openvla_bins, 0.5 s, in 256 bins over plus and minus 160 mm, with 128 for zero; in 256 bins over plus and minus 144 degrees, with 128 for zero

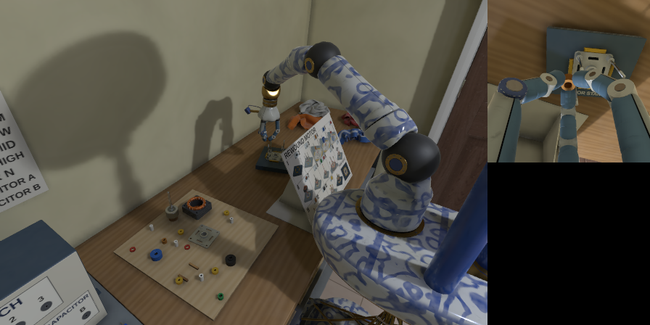R 101 -111 1177, -4 84 54, 64 -40 65, 11, tips 0 -13 146, 11 7 146, -12 6 147. Base. Camera 681, 0 -85 -53

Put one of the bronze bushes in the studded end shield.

166 128 160 128 132 131 0 128 128 128 129 127 128 129 128 128 128 128 128
